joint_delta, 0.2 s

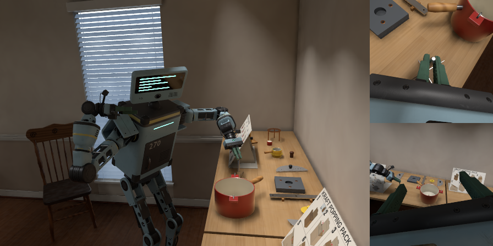R joints 59 64 50 140 -69 87 9, 255 -320 525, 81 58 -7, 57 -74 35, 110. L joints 94 67 -83 123 -123 46 35, 523 234 148, 63 -38 -68, -52 -86 0, 9. Torso joints 464. Base. Camera 1367 -1214 838, -63 73 -27, 76 64 -5

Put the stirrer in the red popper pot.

L520503515506533521488491 B500500500
